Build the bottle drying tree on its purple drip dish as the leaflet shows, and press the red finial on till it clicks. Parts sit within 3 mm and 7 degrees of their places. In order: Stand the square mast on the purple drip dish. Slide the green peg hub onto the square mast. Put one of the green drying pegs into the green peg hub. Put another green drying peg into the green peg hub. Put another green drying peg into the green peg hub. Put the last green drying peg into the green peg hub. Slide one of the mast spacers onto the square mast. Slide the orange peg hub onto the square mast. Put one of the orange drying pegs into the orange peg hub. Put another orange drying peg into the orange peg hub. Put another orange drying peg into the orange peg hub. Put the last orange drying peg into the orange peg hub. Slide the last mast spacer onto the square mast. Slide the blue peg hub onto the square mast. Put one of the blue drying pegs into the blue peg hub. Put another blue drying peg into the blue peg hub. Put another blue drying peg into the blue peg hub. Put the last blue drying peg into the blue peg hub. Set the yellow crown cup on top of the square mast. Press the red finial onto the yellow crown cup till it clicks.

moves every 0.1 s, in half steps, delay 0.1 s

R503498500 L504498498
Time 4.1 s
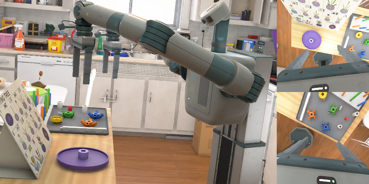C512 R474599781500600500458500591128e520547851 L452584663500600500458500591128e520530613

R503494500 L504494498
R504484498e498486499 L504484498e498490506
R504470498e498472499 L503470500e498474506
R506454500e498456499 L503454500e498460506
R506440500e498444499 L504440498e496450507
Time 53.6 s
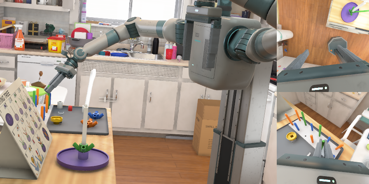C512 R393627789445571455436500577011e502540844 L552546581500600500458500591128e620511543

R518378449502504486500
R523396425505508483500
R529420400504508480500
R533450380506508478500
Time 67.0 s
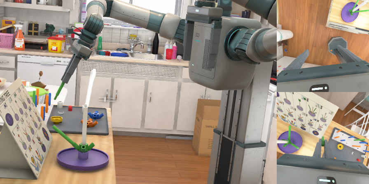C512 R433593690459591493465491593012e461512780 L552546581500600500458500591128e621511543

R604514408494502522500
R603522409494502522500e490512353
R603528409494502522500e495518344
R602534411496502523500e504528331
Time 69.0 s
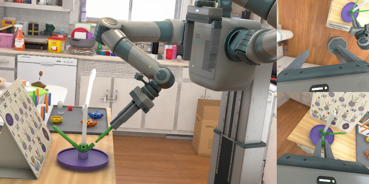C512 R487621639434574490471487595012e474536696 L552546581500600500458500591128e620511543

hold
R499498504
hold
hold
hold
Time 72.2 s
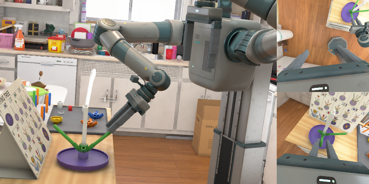C512 R485623640434575490471488595029e472537698 L552546581500600500458500591128e620512543

R495448567499502502500
R461458593e457462579
R438470610497504500500e448466608
R420478619497504500500e445468630
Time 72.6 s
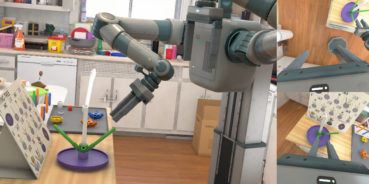C512 R484614650434574489472488595033e467529709 L552546580500600500458500591128e620511543

R414486619497504500500e450472639
R410486618496504502500e455476652
R409490617e464478657
R409494617496504502500e473480662
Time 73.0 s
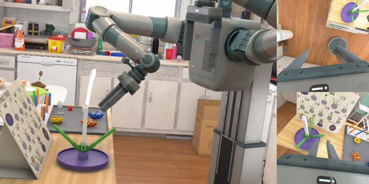C512 R472611667434574489473490596033e460526726 L552546581500600500458500591128e620511543

R404494616e483478668
R404494616496504502500e496482666
R403496614e504482671
R404496613496504502500e515504678
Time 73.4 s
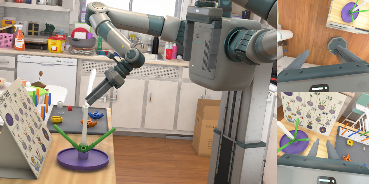C512 R454611688433573489475492597033e457522761 L552546581500600500458500591128e620512543

R404498613496504502500e526522677
R404500616496504502500e537530676
R404502616496504502500e548540670
R406506617496504502500
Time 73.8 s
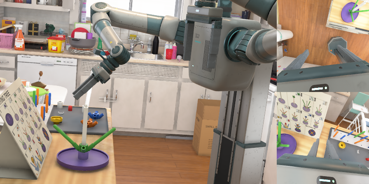C512 R440610704432573489477494597033e460524783 L552546581500600500458500591128e620512543

R407510618496504502500
R409512617
R410516618496504502500e566530616
R414518619496504502500
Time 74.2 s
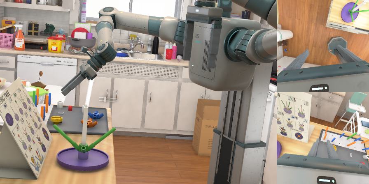C512 R424612722432572489479496598033e469529808 L552546581500600500458500591128e620512543

R416520620496504502500
R417522622496502502500
R419524620495502503500
R419526620496504502500e546512551
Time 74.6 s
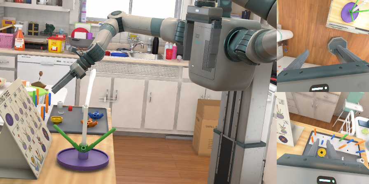C512 R409616742431572488481498598033e480533824 L552546581500600500458500591128e620512543

R420528619496504502500e534510537
R424528614e524506527
R430526604497502503500e521514518
R443520583e514516512
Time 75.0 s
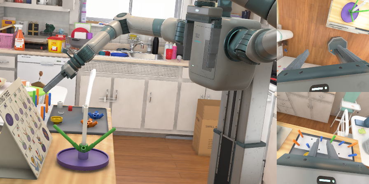C512 R395621761431571488482500598033e487535832 L552546581500600500458500591128e620511543

R457516561
R474512536
R484508518
R493504505
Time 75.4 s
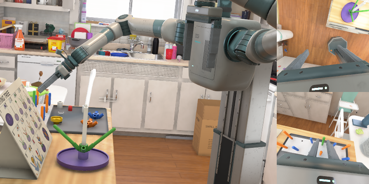C512 R387625773430570487483500598033e489538833 L552546581500600500458500591128e620512543

hold
hold
hold
hold
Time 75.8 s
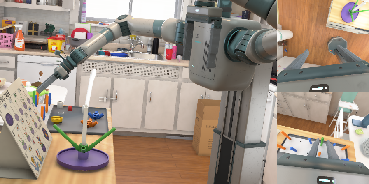C512 R386625773430570488483500599033e488538833 L552546581500600500458500591128e620512543

hold
R504496498
hold
R503496497
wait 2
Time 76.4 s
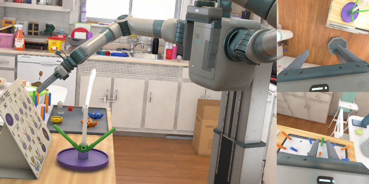C512 R386625773430570488483500599033e488538833 L552546581500600500458500591128e620512543

R493510496
R483520495
R471530493501500498500
R467534492
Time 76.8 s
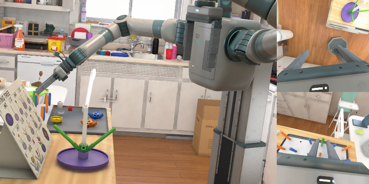C512 R384627772430570488483500599033e487538832 L552546581500600500458500591128e620512543

R470532492
R477524493
R487514497
hold
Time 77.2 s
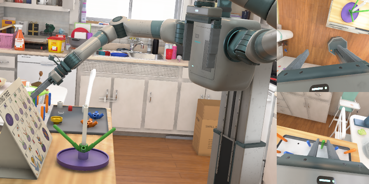C512 R379632771431571488483500599033e482540827 L552546581500600500458500591128e620512543

hold
R503496500500500500468
hold
hold
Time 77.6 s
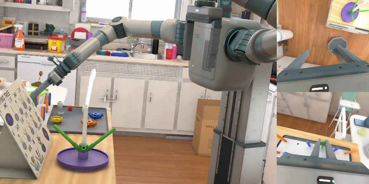C512 R378633771431571488483500599012e481541826 L552546581500600500458500591128e620512543

R503498500
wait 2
R503474500
R503446497
R506410490e511462515
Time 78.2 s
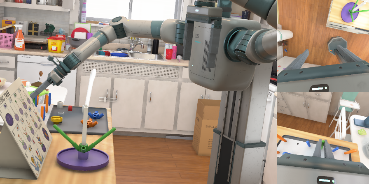C512 R379632771431571488483500599012e482539827 L552546581500600500458500591128e620512543

R513390476e512454513 Le500496500
R524386452501496498500
R536394425505492497500
R546412399510486495500
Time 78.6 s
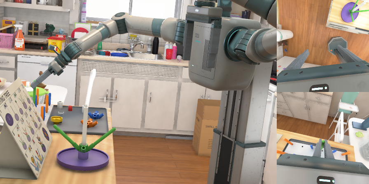C512 R380617768431571488482500598012e484534829 L552546581500600500458500591128e621511543

R552432380512480492500e466460457
R557452371515476492500e458462448
R559464366516474490500e450460432
R563474364516472490500e448462426
